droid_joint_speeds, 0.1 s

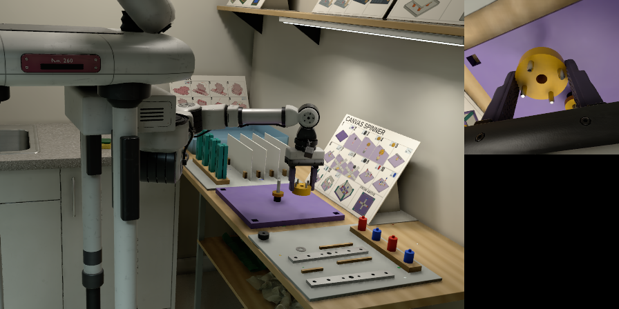R joints -63 94 84 96 86 95 70, 754 130 108, 1 0 -100, -97 25 -1, 55. Torso joints 688. Base. Camera -192 -1187 644, 45 85 -27, 89 -45 6

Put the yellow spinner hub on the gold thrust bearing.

[-0.27, 0.06, -0.11, -0.26, -0.09, 0.10, 0.71, 0.59, 0.000, 0.000, 0.000, 0.00]
